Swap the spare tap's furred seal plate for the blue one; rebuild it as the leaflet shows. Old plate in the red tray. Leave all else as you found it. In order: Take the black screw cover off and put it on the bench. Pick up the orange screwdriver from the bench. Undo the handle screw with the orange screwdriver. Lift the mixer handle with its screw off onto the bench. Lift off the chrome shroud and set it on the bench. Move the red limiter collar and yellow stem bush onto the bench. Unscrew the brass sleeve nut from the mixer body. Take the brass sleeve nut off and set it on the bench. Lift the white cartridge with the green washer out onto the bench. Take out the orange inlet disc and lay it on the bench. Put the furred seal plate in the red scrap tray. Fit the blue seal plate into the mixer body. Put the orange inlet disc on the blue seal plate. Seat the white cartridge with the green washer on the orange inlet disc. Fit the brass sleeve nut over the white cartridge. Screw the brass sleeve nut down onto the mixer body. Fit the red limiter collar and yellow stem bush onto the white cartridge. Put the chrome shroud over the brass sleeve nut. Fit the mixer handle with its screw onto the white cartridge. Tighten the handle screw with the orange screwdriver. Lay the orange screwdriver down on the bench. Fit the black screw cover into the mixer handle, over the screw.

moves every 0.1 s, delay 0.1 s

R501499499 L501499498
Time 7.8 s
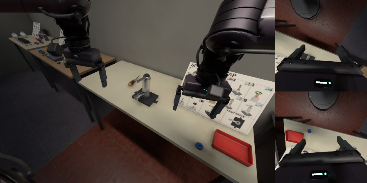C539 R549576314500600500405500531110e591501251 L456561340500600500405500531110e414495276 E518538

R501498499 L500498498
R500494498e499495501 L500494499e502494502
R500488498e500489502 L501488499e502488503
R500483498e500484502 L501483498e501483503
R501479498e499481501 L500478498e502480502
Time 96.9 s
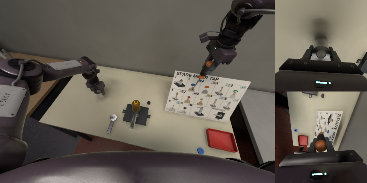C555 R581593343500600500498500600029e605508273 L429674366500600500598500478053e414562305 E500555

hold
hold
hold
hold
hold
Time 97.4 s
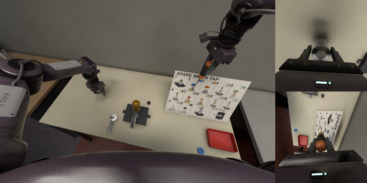C555 R582593343500600500498500600029e605507273 L430674365500600500598500478065e414562304 E500555

L500497499
L500491499
L500483498
L499477498
L501474498
L507474495
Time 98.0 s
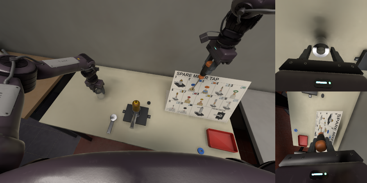C555 R582593343500600500498500600029e605507273 L430668365500600500598500478065e412558303 E500555

L515474490500500500473
L526475484
L536475479
L541477477
L542478476
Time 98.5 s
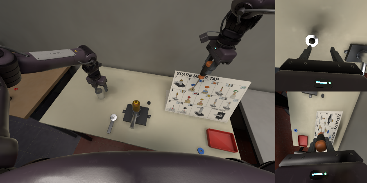C555 R582593343500600500498500600029e605507273 L441654359500600500598500478065e408549302 E500555

L542479476
L542480476
L542480476
L542481476
L543483476e523488509
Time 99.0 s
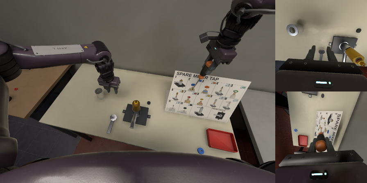C555 R581593343500600500498500600029e605507273 L464642347500600500598500478038e411545303 E500555

L543484476e527484509
L543485475e527487508
L543488475e531485507
L540495477e533490507
L535503480
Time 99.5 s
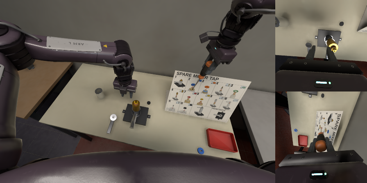C555 R581593344500600500498500600029e605507273 L488634334500600500598500478038e425537307 E500555

L520514488
L505521495
L498520498
L498514499
L499507499
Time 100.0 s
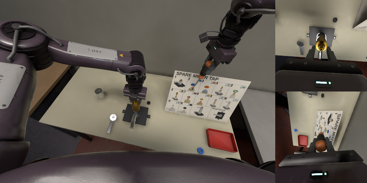C555 R581593344500600500498500600029e605507273 L498642328500600500598500478038e433541310 E500555

hold
hold
L499499499500500500461
hold
hold
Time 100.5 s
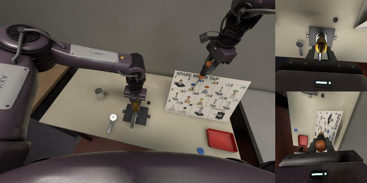C555 R581593344500600500498500600029e605507273 L498644328500600500598500478038e434542310 E500555

hold
hold
hold
hold
hold
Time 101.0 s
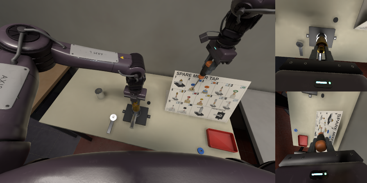C555 R581593344500600500498500600029e605507273 L498644328500600500598500478023e434542310 E500555

L499492499
L499484499
L499481498
L499480497
L503481493
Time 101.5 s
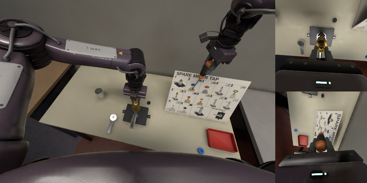C555 R581593344500600500498500600029e605507273 L498637328500600500598500478023e433539310 E500555

L507487486
L514502476
L519519467
L520529466
L519533468e524519504
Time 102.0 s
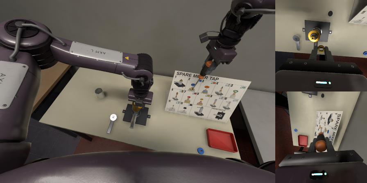C555 R581593344500600500498500600029e605507273 L505639317499600500598501478023e437540310 E500555

L517536470
L516538472
L514540475
L512542477
L510544481
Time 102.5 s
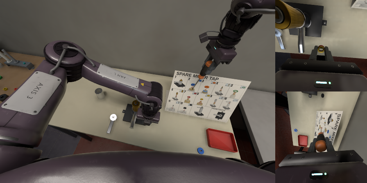C555 R581593344500600500498500600029e605507273 L514660302499600500598501478023e450553311 E500555

L509545484
L506541489
L502535494
L500524497e502522494
L499514499e498516496
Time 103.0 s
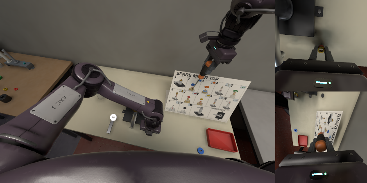C555 R581593344500600500498500600029e604507273 L518683296499600500598501478023e459569308 E500555

Le498509498
hold
L499500499
hold
L499500499500500500514
hold
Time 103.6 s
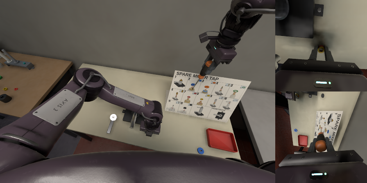C555 R581593344500600500498500600029e604507273 L518685296499600500598500478023e458574307 E500555

hold
hold
hold
hold
L499497499
L499490499
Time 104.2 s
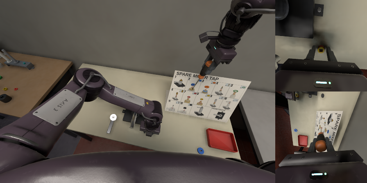C555 R581593344500600500498500600029e604507273 L518685296499600500598500478037e458574307 E500555

L499482499500502500500
L499474500500513500500
L498468502500527500523
L495464506500536500500
L492461509500542500500
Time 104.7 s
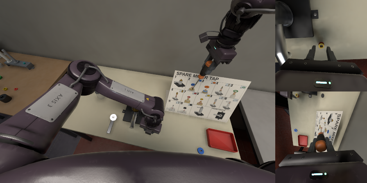C555 R581593344500600500498500600029e605507273 L518674297499600500591500458037e457565309 E500555

L490460513500544500500e492455504
L488462516500544500500e491456501
L486464518500544500500e489458498
L486466520499544500500
L484467522499544500500
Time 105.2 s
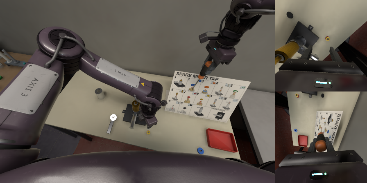C555 R581593344500600500498500600029e605508273 L513653305500600501531501405060e452542310 E500555

L483469524500544500500
L482471526500545500500
L481474527500544500500
L480480529500543500500
L480488529500542500500
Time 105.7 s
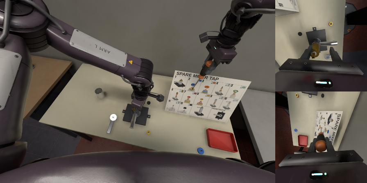C555 R581592344500600500498500600029e605507273 L504637319500600500449500414060e444523306 E500555

L486503520500531500500
L492518509500518500500
L497525502500508500500
L499526499
L499526498
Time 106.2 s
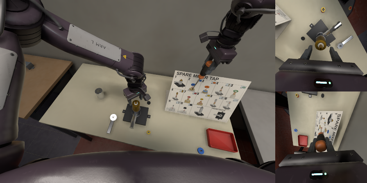C555 R581593344500600500498500600029e605507273 L498641329500600499414500448060e445522305 E500555

L499525498
L499520499
L498514499500500500460
L499507499500500500460
L499502498501500500460
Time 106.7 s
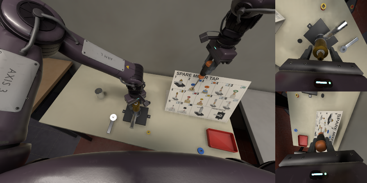C555 R581592344500600500498500600029e605507273 L498653329500600499414500448060e447530308 E500555

hold
L499499499
L498499498499500500460
L497499498500500500490
L497499498500500500490
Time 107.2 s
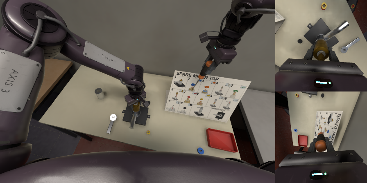C555 R581593343500600500498500600029e604507273 L498654329500600500414500448046e447531308 E500555

L497499498500499500490
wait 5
L498499498500477500500e487517505
L498499498500454500500e476532508
L497499498500446499500
L497499498500445499500
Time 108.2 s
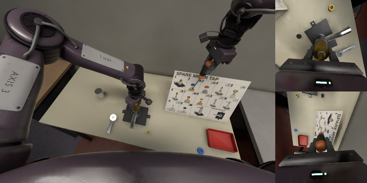C555 R581593343500600500498500600029e604507273 L498654328500600500435500424046e442537310 E500555

L497499498500445500500
L497499498500445500500
L497499499500446500500
L497499499500446499500
L497499499500446500500e496511500
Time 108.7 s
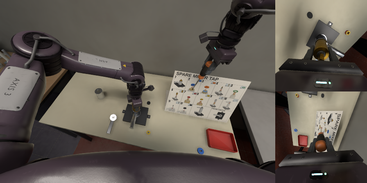C555 R581593343500600500498500600029e605507273 L498654328500600500532500405046e436547311 E500555

L497499499500446500500
L497499499500446500500
L497499499500445500500
L497499499500445500500e497514499
L497499499500446500500
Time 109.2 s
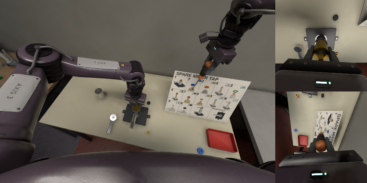C555 R581593343500600500498500600029e605507273 L498654328500600500598500479046e433555310 E500555

L497499499500446500500e498507499
L497499499500446500500e501501500
L497499499500446500500e501502500
L497499499500446500500e500498500
L497499499500446500500e500498500
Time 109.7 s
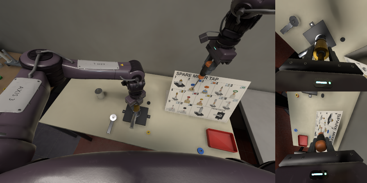C555 R581593344500600500498500600029e605507273 L498654328500600500569500572046e432558310 E500555

L497499499500446500500e501500500
L497499499500445500500e501501500
L497499499500446500500e501501500
L497499499500446500500e501502500
L497499498500446500500e500498500
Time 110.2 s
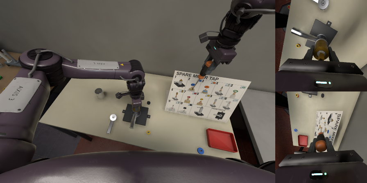C555 R581593344500600500498500600029e605507273 L498654329500600500474500597046e432558310 E500555

L497499498500446500500e500499500
L497499498500450500512
L497499498500468500500
hold
L497499498500498500500
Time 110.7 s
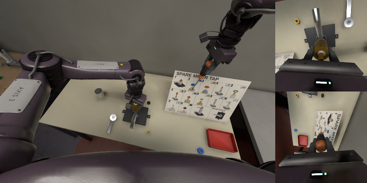C555 R581593343500600500498500600029e605507273 L498653328500600500409500542046e431559310 E500555

hold
hold
L499500499500504500500
L500500500500523500500
L500499499500543500500e506487502
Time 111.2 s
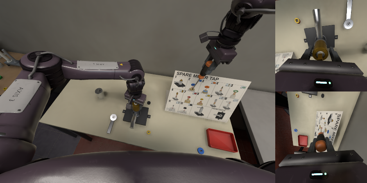C555 R581593344500600500498500600029e605507273 L498653328500600500410500543058e432559310 E500555

L500499499500551500500
L499499499500553500500
L499499499500553500500e507485502
L499499499500553499500
L499499499500553499500
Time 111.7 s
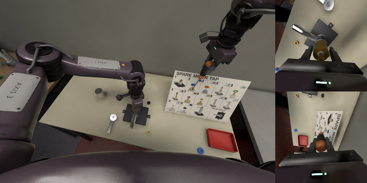C555 R581592344500600500498500600029e605507273 L498653329499600500480500598058e434551311 E500555

L499499498500554500500e508484501
L499499498500554500500
L499499499501553500500
L499500499501553500500e511486499
L499499499500553500500
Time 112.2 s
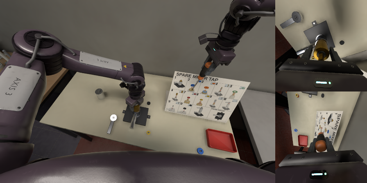C555 R581594343500600500498500600029e605508273 L498655328500600500573500568058e438545311 E500555

L499499499500553500500e512484498
L499498499500553499500
L499499499500554500500e507494499
L499499499500553500500e501502500
L499499499500553500500e499503500
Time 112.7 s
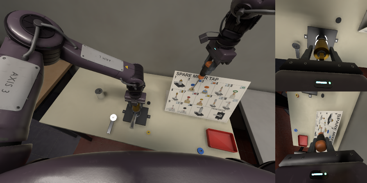C555 R581593344500600500498500600029e605508273 L498654329500600500596500473058e443536310 E500555

L498499499500554500500e501500500
L499500499500553500500e501502501
L499500499500553500500e500503501
L499500499500553500500e501501500
L499499499500554500500e501500500
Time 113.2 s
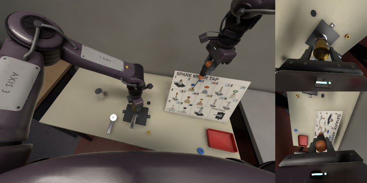C555 R581593344500600500498500600029e605508273 L498654328500600500527500404058e443537310 E500555

L499499498500554500500e501500500
L499499498500553500500e501500500
L499499499500553500500e501500500
L499499499500550500460
L499500499500531500460
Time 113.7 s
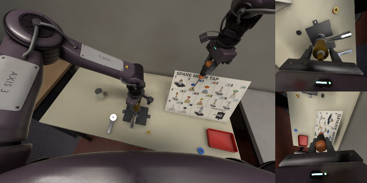C555 R581593344500600500498500600029e605507273 L498653328500600500432500427058e443536310 E500555

L499499499500510500460
hold
L499499499500500500460
L498500498500500500490
L498500498500500500490
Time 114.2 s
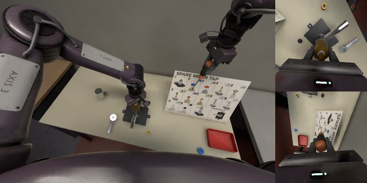C555 R581593344500600500498500600029e605507273 L498653329500600500415500448045e444534309 E500555

L498500498500500500490
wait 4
L498500498500477500500
L498500498500454500500
L498500498500447500500
L498500498500446500500
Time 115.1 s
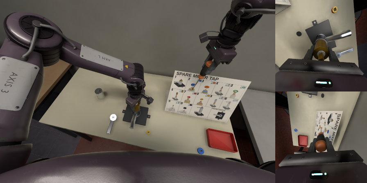C555 R581593343500600500498500600029e605507273 L498653328500600500445500417045e442537310 E500555

L498500498500446499500
L498500498500446499500
L498500499500446500500
L498500499500446500500
L498500499500446500500
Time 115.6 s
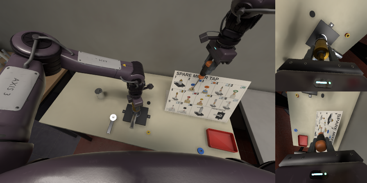C555 R581593343500600500498500600029e605507273 L498653328500600500542500409045e436546311 E500555

L498500499500446500500
L498500499500446500500
L498500499500447500500e497512499
L498500499500447500500
L498500499500446500500
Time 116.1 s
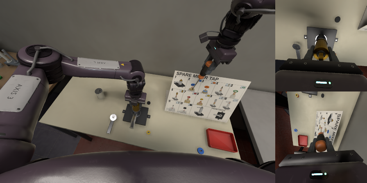C555 R581593344500600500498500600029e605508273 L498653328500600500599500489045e433555311 E500555

L497500499500446500500e500503500
L497500499500447500500
L497500499500447500500e500499500
L497500499500446500500e501500500
L497500499500446500500e501499500
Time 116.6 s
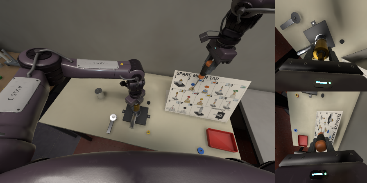C555 R581592344500600500498500600029e604507273 L498653329500600500561500579045e431557310 E500555

L497500499500447500500e501500500
L497500499500447500500e501500500
L497500499500446500500e501501500
L497500499500446500500e503498501
L497500498500447500500e501502500
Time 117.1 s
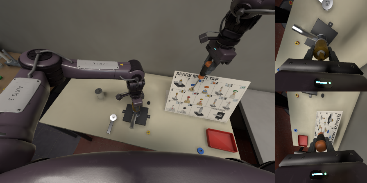C555 R581593344500600500498500600029e604507273 L498653329500600500463500593045e431558310 E500555

L497500498500447500500e501502500
L497500498500450500512
L497500498500469500500e501503500
hold
L497500498500499500500
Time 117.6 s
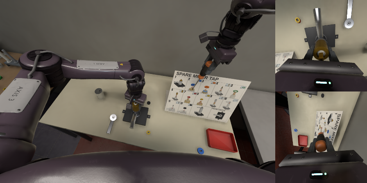C555 R581593343500600500498500600029e604507273 L498653328500600500408500540045e431559310 E500555

hold
hold
L500499499500504500500
L500499499500523500500
L500499499500543500500
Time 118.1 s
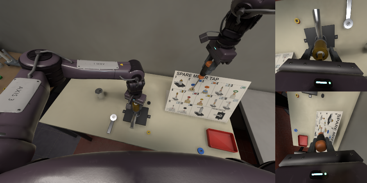C555 R581593344500600500498500600029e605507273 L498653328500600500411500546057e432558310 E500555

L499499499500552500500
L499499499500553500500e508484502
L499499499500553500500
L499499499500553500500
L499499499500554500500
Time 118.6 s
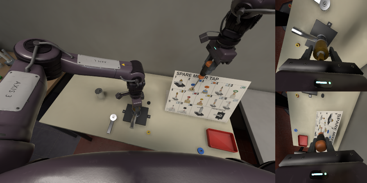C555 R581593344500600500498500600029e605507273 L498653329500600500490500599057e434551311 E500555

L499499498500554500500e510483500
L499499499500553499500
L499499499500553499500
L499499499500553500500e511484499
L499499499501554500500
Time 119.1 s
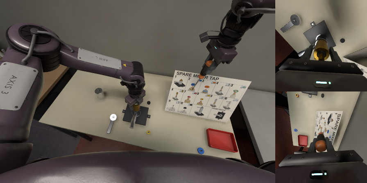C555 R581592344500600500498500600029e605507273 L498653329500600500580500560057e438542311 E500555

L499499499501554500500
L499500498500553500500e507493499
L499499499500553500500e505495499
L499499499500553500500e503499500
L499499499500553500500e500503501
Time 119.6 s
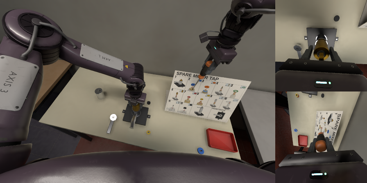C555 R581593344500600500498500600029e605507273 L498653329500600500593500463057e443536310 E500555

L499500499500553500500e501500500
L499500499500554500500e502500500
L499499499500554500500e499504501
L499499499500553500500e499504501
L499500499500553500500e501501500
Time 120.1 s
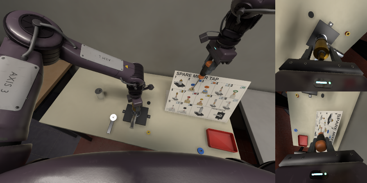C555 R581593344500600500498500600029e605507273 L498653329500600500517500401057e442536310 E500555

L499499499500553500500e501500500
L499499498500554500500e501500500
L499499498500554500500e503499500
L499500499500550500460
L499500499500530500460
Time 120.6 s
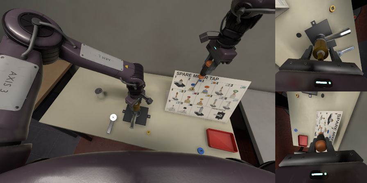C555 R581593344500600500498500600029e605507273 L498653328500600500425500434057e443535310 E500555

L499499499500510500460
hold
hold
L497499498500500500460
L498499498500500500490
L498499498500500500490
